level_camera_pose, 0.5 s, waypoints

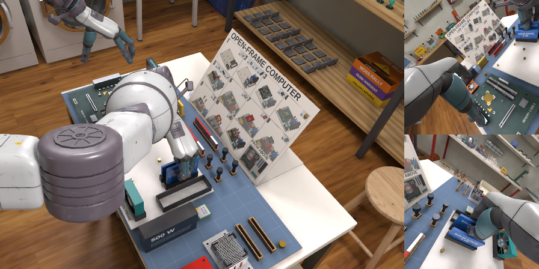R 12 839 614, 3 100 -5, 48 -6 -87, 1, tips 20 46 153, 29 67 154, 6 68 154. L -247 748 973, 1 100 0, -99 1 -11, 119, tips 22 14 152, 30 -130 154, 6 -130 154. Camera 926, 6 75 66, 100 -8 0
R503710403503600495548494413001t500500500i500500500m500500500 L438687493501600500401501489119t500500500i500500500m500500500

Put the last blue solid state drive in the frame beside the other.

R503711403503600495548494413000t505522492i500485494m500492496
